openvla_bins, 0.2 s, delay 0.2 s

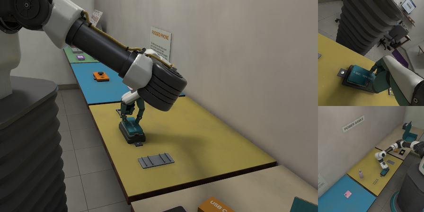R -103 54 984, -7 92 38, -98 2 -22, 12, tips 15 27 124, 15 66 125, 7 44 75, -10 40 66, -22 39 60. Base. Camera 1381, 6 -92 -39

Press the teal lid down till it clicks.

127 131 129 128 128 128 34 128 128 128 128 128 128 128 128 128 128 128 128 128 128 128 128 128 128
